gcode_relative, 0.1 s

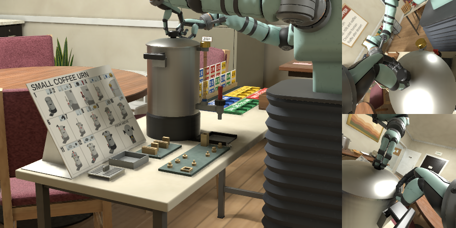R 557 -87 339, 21 58 -79, 79 38 49, 0, tips 14 34 89, 16 42 91, 5 38 53. L 546 -3 377, 0 0 -100, 55 83 0, 33, tips 12 -16 104, 20 -62 105, 5 -61 105. Base. Camera -330 1700 548, 45 -86 -24, -89 -46 0

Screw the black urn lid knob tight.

T2 G91 G1 X-0.4 Y-0.1 Z0.4 A-0.1 B0.0 C7.6 S36.9
T2 M100 (thumb) 0.1 1.2 0.5
T2 M100 (index) 0.0 -1.3 0.1
T2 M100 (middle) 0.0 -1.4 0.1
